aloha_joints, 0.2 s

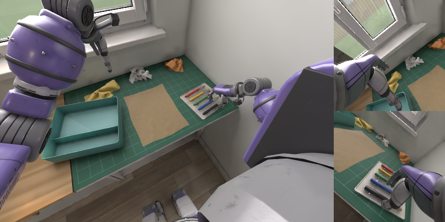R joints -4 41 19 100 57 -59 -23, 368 -425 70, 1 0 -100, 98 21 0, 48, tips 15 15 124, 24 75 125, 6 80 125, -10 40 66. L joints 73 7 -43 85 21 -97 42, 581 11 306, 0 0 -100, -100 0 0, 96, tips 15 12 123, 21 -106 124, 4 -106 125, -13 -107 122. Torso joints 518. Base. Head -23 56. Camera 93 -28 601, 51 -22 -83, -40 -92 0
[1.279, 0.125, -0.749, 1.479, 0.371, -1.700, 0.732, 1.00, 0.015, 0.012, 0.123, 0.021, -0.106, 0.124, 0.004, -0.106, 0.125, -0.013, -0.107, 0.122, -0.073, 0.722, 0.335, 1.751, 1.002, -1.027, -0.398, 0.50, 0.015, 0.015, 0.124, 0.024, 0.075, 0.125, 0.006, 0.080, 0.125, -0.010, 0.040, 0.066, 0.518, 0.000, 0.000, 0.000, -0.409, 0.983]

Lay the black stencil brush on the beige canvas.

[1.279, 0.125, -0.749, 1.479, 0.371, -1.700, 0.732, 1.00, 0.015, 0.012, 0.123, 0.021, -0.106, 0.124, 0.004, -0.106, 0.125, -0.013, -0.107, 0.122, -0.072, 0.719, 0.332, 1.742, 1.003, -1.020, -0.406, 0.31, 0.015, 0.024, 0.124, 0.024, 0.067, 0.125, 0.006, 0.068, 0.125, -0.010, 0.040, 0.066, 0.518, 0.000, 0.000, 0.000, -0.409, 0.983]
